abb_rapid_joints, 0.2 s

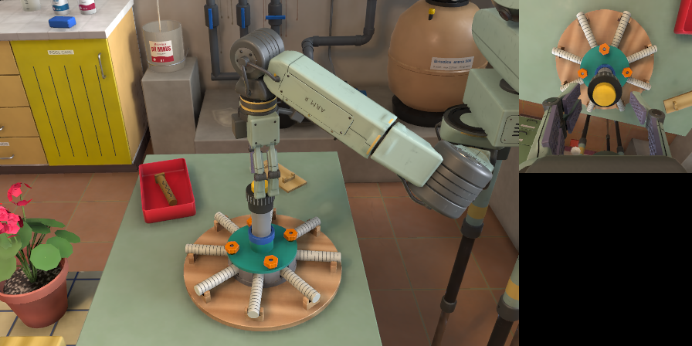R joints -69 113 65 89 65 113 132, 671 156 240, 0 0 -100, 30 -95 0, 73. Torso joints 609. Base. Camera 626 929 775, 5 -83 -56, -100 -4 -2
MoveAbsJ [-69.2,113.1,65.5,89.0,65.1,112.6,132.5], vmax, fine, tool0;
g_MoveTo 72.6;
Set_torso [608.8];
Set_base [0.0,0.0,0.0];

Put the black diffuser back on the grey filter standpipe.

MoveAbsJ [-70.8,115.4,63.4,89.5,62.2,113.8,131.6], vmax, fine, tool0;
g_MoveTo 100.4;
Set_base [-0.1,0.0,0.0];
